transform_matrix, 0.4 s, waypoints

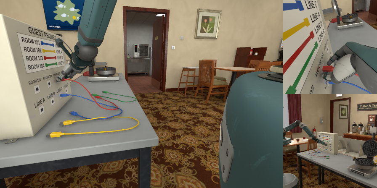R 809 -38 920, 61 50 -61, 59 -80 -7, 11, tips 13 29 124, 15 67 125, 7 43 70. Base. Camera 153 234 1023, 56 -78 -28, -81 -59 0
matrix: 0.526 0.591 0.611 0.809 0.323 -0.804 0.499 -0.038 0.787 -0.065 -0.614 0.920; gripper: 0.011; thumb: 0.013 0.029 0.124; index: 0.015 0.067 0.125; middle: 0.007 0.043 0.070
base: 0.000 0.000 0.000

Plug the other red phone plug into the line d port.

matrix: 0.525 0.595 0.608 0.806 0.325 -0.801 0.503 -0.041 0.787 -0.067 -0.614 0.929; gripper: 0.022; thumb: 0.018 0.019 0.125; index: 0.015 0.072 0.125; middle: 0.007 0.043 0.073
